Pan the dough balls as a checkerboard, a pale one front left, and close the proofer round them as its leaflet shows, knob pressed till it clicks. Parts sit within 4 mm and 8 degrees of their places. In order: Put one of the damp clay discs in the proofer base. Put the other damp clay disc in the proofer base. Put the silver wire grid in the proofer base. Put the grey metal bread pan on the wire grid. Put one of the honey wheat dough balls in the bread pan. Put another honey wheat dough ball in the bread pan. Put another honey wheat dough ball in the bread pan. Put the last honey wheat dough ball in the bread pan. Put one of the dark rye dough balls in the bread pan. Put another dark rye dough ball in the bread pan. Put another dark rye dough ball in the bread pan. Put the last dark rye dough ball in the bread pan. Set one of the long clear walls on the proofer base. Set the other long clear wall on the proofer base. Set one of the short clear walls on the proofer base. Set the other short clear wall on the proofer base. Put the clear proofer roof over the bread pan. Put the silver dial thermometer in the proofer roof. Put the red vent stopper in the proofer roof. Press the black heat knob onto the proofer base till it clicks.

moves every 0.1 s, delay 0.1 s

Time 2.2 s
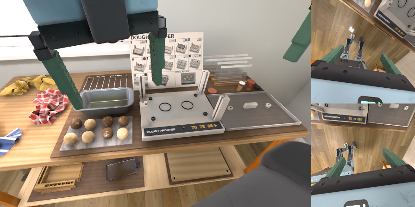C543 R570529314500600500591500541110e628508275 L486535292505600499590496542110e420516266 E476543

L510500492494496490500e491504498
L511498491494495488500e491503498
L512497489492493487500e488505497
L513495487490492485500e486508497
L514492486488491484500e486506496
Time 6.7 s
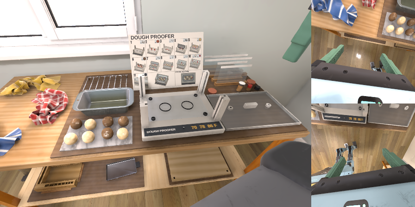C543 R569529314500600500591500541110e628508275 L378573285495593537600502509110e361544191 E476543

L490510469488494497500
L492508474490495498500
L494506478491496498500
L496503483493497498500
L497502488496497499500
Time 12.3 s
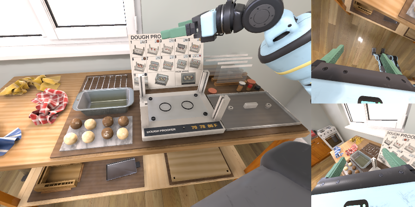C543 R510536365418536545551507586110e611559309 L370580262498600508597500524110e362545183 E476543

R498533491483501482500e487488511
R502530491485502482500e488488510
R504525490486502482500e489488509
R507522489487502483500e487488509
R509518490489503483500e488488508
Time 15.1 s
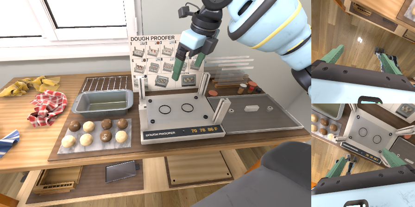C543 R524561351488598513572500570110e595541321 L370580262498600509597500524110e362545184 E476543

B527469509
B528467510
B529467511
B528467510
B526469509
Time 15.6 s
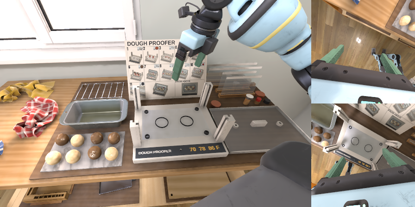C543 R524561351488598513572500570110e595541320 L370580262498600508597500524110e362545183 E476543

B524472509
B521476508
B517480506
B512486504
B506493502
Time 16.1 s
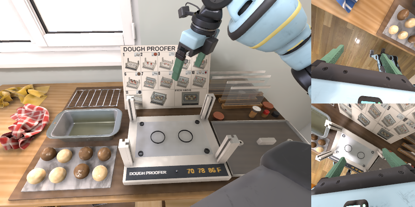C544 R524561351488598512572500570110e595541319 L370580262498600508597500524110e362545183 E476543

hold
hold
hold
hold
hold
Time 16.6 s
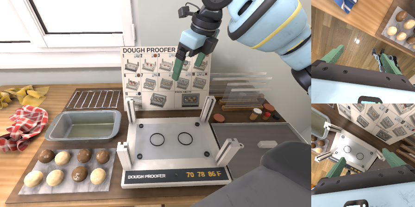C543 R524561351488598513572500570110e595541320 L370580262498600508597500524110e362545184 E476543

R510503502500500500460e510497495
R521506504500500500460e521496489
R534509508501500501462e529501484
R545513511501499501500e535507479
R550516512e536509476
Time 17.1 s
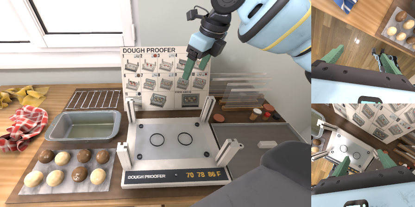C543 R533564353487598513572500570076e603541316 L370580262498600508597500524110e362545183 E476543

R551514512e534506474
R551514512501499500500
R551514512
R551515512
R551515512501500501500
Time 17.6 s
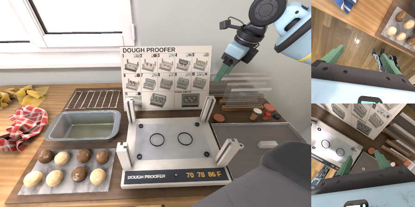C543 R561572359486598514570500571066e621544302 L370580262498600508597500524110e362545183 E476543

R551515512
R552515512
R551514512501499500500
R550514512
R550515512501500500500
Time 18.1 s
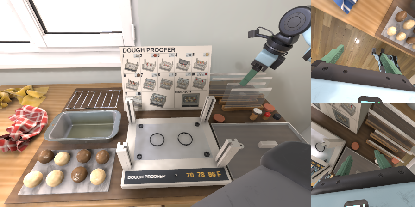C543 R587579365485598514570501571066e630545290 L370580262498600508597500524110e362545183 E476543

R552515512501500500500
R552515512
R551516512501499500500
R548520512
R546524512501500500500
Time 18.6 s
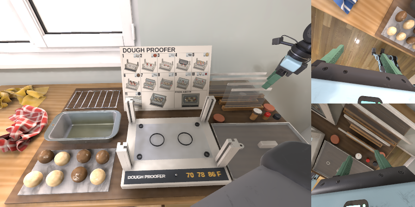C543 R618588372483597515569501573066e632546287 L370580262498600508597500524110e362545183 E476543

R542531511501500500500
R536538509
R526542506
R516541505
R507532503
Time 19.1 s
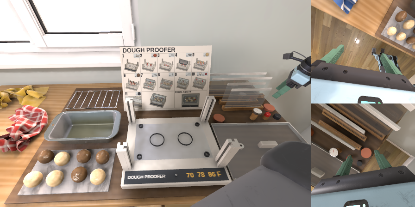C543 R639607377482597516568501573066e627550294 L370580262498600508597500524110e362545183 E476543

R502522501
R501511500
hold
hold
hold
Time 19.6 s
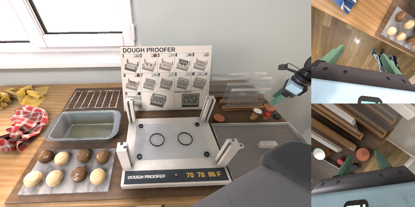C543 R641617377482597516568500573066e625554297 L370580262498600508597500524110e362545183 E476543

hold
R500503499
R500507498
R500512497
R500516496
R500516498e499501500
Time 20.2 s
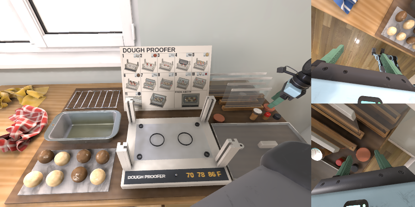C543 R641621376482597516568500573066e625554296 L370580262498600508597500524110e362545183 E476543

R500514499
R500511500
R500508500
R500503501
hold
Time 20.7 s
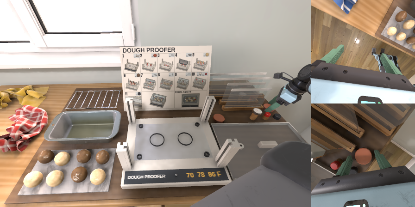C543 R641627376482597516568500573066e624556297 L370580262498600508597500524110e362545183 E476543

hold
hold
hold
R500500499500500501480
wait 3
R500495499
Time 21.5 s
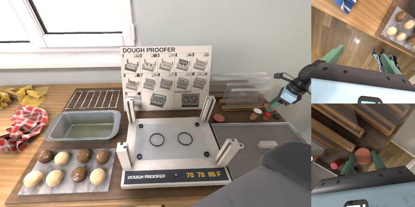C543 R641627376481597516568501573049e624556297 L370580262498600508597500524110e362545183 E476543

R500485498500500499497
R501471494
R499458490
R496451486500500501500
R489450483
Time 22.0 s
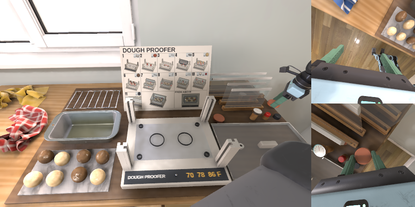C543 R641615373483597516568500573049e629551291 L370580262498600508597500524110e362545183 E476543

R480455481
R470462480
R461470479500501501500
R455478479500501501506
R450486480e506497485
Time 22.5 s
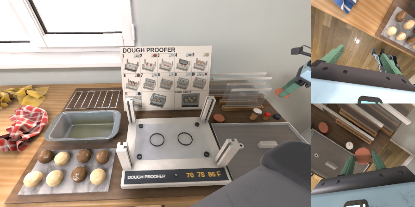C543 R631594364482597517569500573049e637542277 L370580262498600508597500524110e362545183 E476543

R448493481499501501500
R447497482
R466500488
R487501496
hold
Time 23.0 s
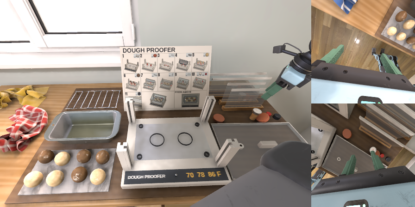C543 R604588354483597518570499571045e639541271 L370580262498600508597500524110e362545183 E476543

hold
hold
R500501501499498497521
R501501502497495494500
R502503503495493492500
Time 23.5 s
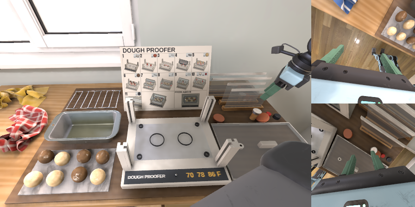C543 R603588354484597516569499572051e638541273 L370580262498600508597500524110e362545183 E476543

R502505505494491489500
R503506505493489487500
R504506505492488487500
R504507505492488487500
R505509505493488487500
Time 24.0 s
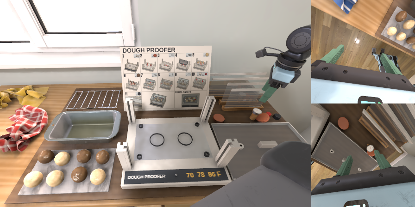C543 R605591356502600503554497584066e634545284 L370580262498600508597500524110e362545183 E476543

R506511505493489487500
R508513504492489487500
R510518504493489487500
R512524504493489487500
R515532502494490489500
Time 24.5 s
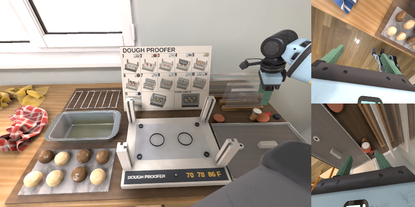C543 R609598359527596492534499594066e627549294 L370580262498600508597500524110e362545183 E476543

R517537500496493492500
R514530498498496496500
R508519498
R504509499
hold
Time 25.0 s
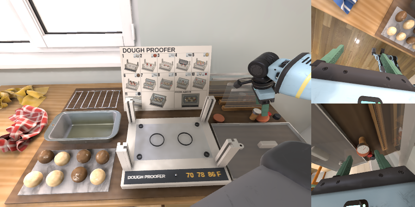C543 R616612358539591488523503597066e626553295 L370580262498600508597500524110e362545183 E476543

hold
R500500500
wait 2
R502503499500501499500
R505507498
R507512498500501499500
R508515497
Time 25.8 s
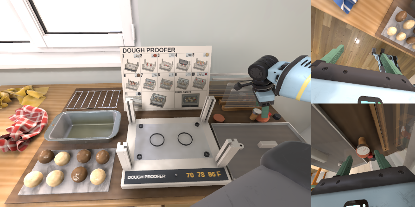C543 R617615358540591488524502597066e626553295 L370580262498600508597500524110e362545183 E476543

R508516497500500499500
R507515498
R505512499
R503508499
hold
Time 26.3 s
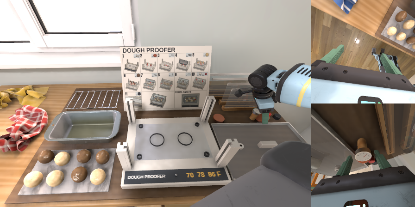C543 R621623357541590488524502597066e627555294 L370580262498600508597500524110e362545183 E476543

hold
hold
R500500500
R501501500
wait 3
R500500500500500500480
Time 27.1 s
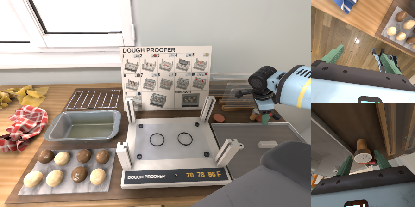C543 R622624357541590488524502597066e627555294 L370580262498600508597500524110e362545183 E476543

hold
hold
hold
R500499499
R500497499500500500497
